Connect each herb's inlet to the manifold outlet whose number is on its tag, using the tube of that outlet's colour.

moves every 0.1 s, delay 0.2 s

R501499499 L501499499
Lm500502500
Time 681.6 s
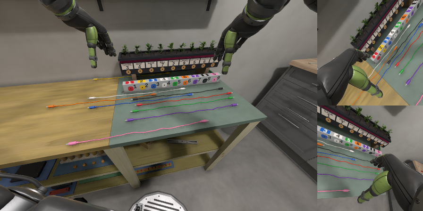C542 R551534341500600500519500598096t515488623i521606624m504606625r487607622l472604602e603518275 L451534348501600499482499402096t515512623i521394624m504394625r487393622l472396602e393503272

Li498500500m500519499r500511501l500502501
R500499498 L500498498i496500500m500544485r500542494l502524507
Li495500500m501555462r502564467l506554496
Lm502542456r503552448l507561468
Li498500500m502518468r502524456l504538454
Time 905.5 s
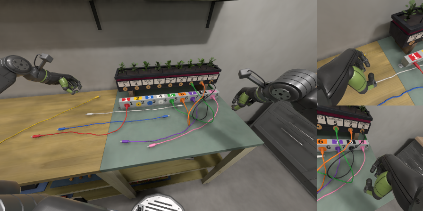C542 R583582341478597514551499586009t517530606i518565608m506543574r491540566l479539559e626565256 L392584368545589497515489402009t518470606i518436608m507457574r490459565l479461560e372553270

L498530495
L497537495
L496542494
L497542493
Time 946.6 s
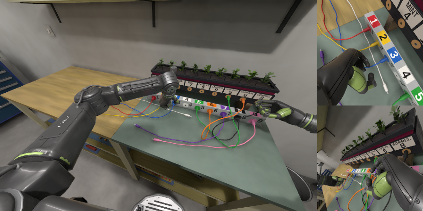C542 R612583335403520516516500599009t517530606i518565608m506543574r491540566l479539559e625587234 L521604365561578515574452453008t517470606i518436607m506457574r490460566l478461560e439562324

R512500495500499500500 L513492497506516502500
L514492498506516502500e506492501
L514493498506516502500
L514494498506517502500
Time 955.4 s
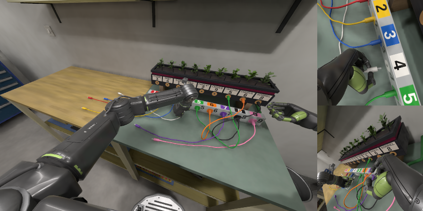C542 R620584332403520515516500599009t517530606i518565608m506543574r491540566l479539559e626585236 L539620367558578525582445484003t517466606i519442607m507455563r490457556l478458551e465572320

L501497505496497501500e515489497
L500498504e512492499
L500499503500499500500
L501498503
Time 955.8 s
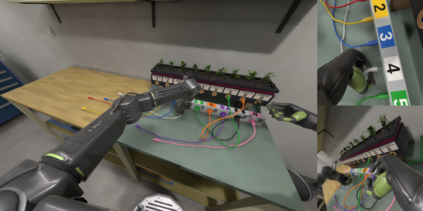C542 R620584332403520515516500599009t517530606i518565608m506543574r491540566l479539559e625585236 L540620370554581522584446493003t517466606i519442607m507455563r490457556l478458551e471567319

L500498502
Lt501494498i500505498
Lt501493497i500506497
Lt501492496i501507496
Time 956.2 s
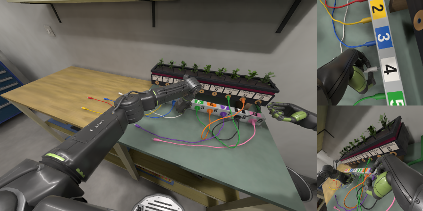C542 R620584333403520515516500599009t517530606i518565608m506543574r491540566l479539559e626585236 L541620372554581522584446494002t517466606i519442607m507455563r490457556l478458551e472567319

Lt502490495i502509495
Lt503483491i503515491m500501501r500500501l501500501
Lt505475484i505522485
L500499502t505474483i505523484
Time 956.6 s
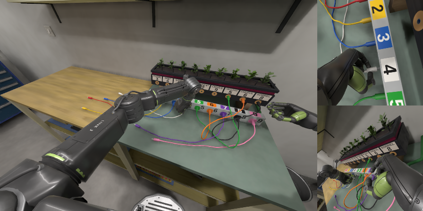C542 R620584333403520515516500599009t517530606i518565608m506543574r491540566l479539559e626585236 L541620372554581523584446494002t517465606i519442607m507455563r490457556l478458551e472567319

L501499504501500500500t505474482i505523483m500500499r500500499
L501499506502500500500
L501499507502500499500l500500499
L501498507t505475482
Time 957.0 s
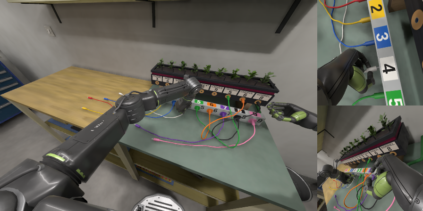C542 R620584333403520515516500599009t517530606i518565608m506543574r491540566l479539559e626585237 L542620373554581523584446493000t516464606i518442607m507455563r490457556l479458551e474566319

L501498509502500499500
L502498510
L503497511502500499500
hold
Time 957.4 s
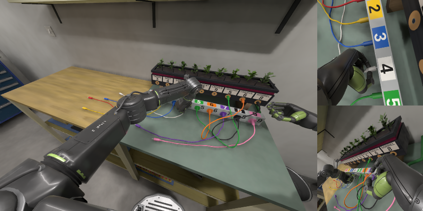C542 R620584333403520515516500599009t517530606i518565608m506543574r491540566l479539559e626585237 L543620374555580524583445492000t515463605i518441607m507455563r490457556l478458551e475566319

hold
L501498510
L500498511
L499498511
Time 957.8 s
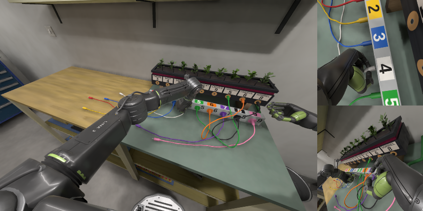C542 R620584333403520515516500599009t517530606i518565608m506543574r491540566l479539559e626585237 L543620375555580525583445493000t513462604i518441607m507455563r490457556l478458551e476566319

L498499511
hold
L499499508
hold
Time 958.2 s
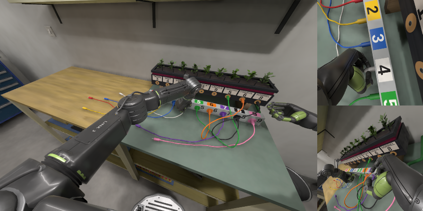C542 R620584333403520515516500599009t517530606i518565608m506543574r491540566l479539559e626585237 L543620376555580525583445492000t512462605i518441607m507455563r490457556l478458551e476566318

R499499501
L500498507501500500500
L501497507
L503497508
L504496508
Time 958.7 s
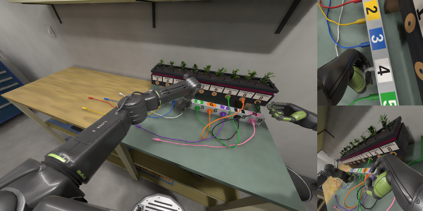C542 R620584333403520515516500599009t517530606i518565608m506543574r491540566l479539559e626585237 L543620376555580525583445492000t512462605i518441607m507455563r490457556l478458551e476566318

L505496509
L505496509
L505496508
hold
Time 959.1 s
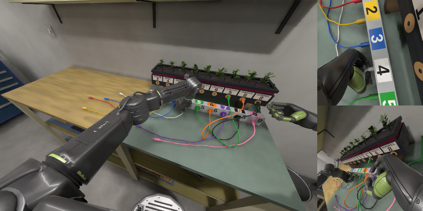C542 R620584333403520515516500599009t517530606i518565608m506543574r491540566l479539559e626585238 L544620377555580525583445493000t511461604i518440607m507455563r490457556l478458551e479566318

hold
L506496507
L507495507
L508495507
L509494507t510479486i506527483
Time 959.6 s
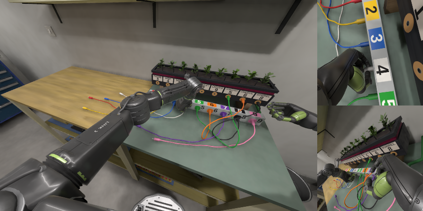C542 R620584333403520515516500599009t517530606i518565608m506543574r491540566l479539559e626585238 L544620377555580525583445493000t511460603i518439607m507455563r490457556l478458551e480566317

hold
L508495506
hold
hold
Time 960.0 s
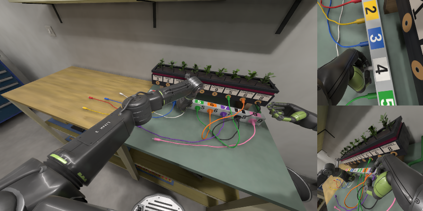C542 R620584333403520515516500599009t517530606i518565608m506543574r491540566l479539559e627585238 L545620377555580525583445493000t510458603i518437607m507455563r490457556l478458551e481565317

L503497502t510484488i506527484m500500501r499500500l500500501
L499498498t508494496i503517493m500501505r500501504
L499499498t506506501i501504499m500501506r500502508l501502505
Lt505510503i500498500m500502508r500501506l501503508
Lt506511504i500497501m500500506r500501503
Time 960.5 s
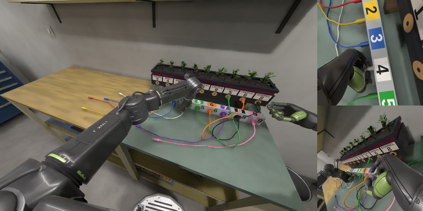C542 R620584333403520515516500599009t517530606i518565608m506543574r491540566l479539559e626585237 L543620376555579526583445492000t512461604i518439607m507456567r490459560l478459552e476566317

Lt504508502i499497500m500500505r500500503
Lt502503500r500500503
L499498497t500500499m499499503r500500503
L494491495t500499499i500501500m499499503
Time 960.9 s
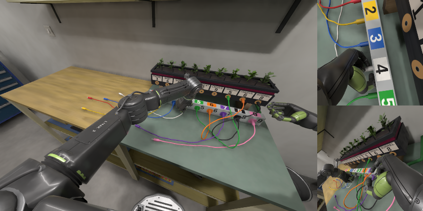C542 R620584333403520515515500599009t517530606i518565608m506543574r491540566l479539559e626585236 L543619376555579526583445492010t518471607i517434608m507457573r490459565l479461559e476566317

L487482492e482493508
L482478484i500502500m501500500r500501500e473488511
L480481478m500500499
L486489484
